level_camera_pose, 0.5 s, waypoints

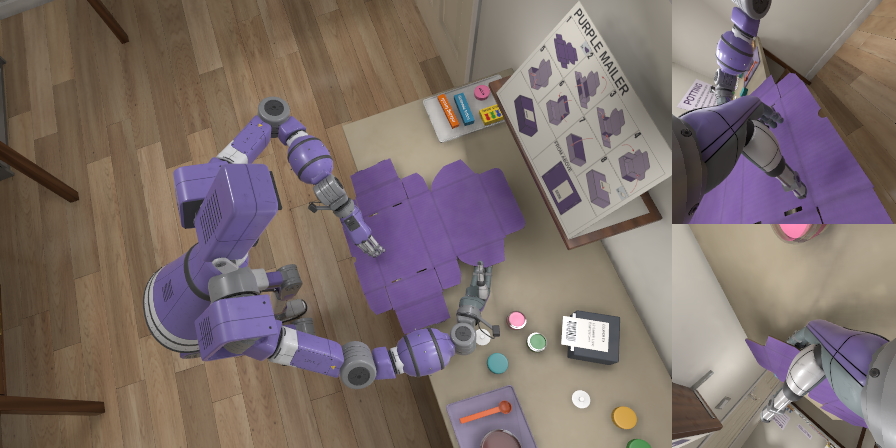R 181 1498 411, 15 -37 92, 30 90 32, 96, tips 15 -12 123, 21 106 124, 4 106 126, -13 107 122. L -148 1570 528, 33 94 10, -35 2 93, 96, tips 15 12 123, 21 -105 124, 4 -106 126, -13 -107 122. Base. Camera 1599, -15 93 34, 99 15 0
R545875353515463592530590532096t500500500i500500500m500500500r500500500 L463892382533594510465502593096t500500500i500500500m500500500r500500500 B500500500

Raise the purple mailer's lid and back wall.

Ri500499500m500499500 L485894381562576520465504594096
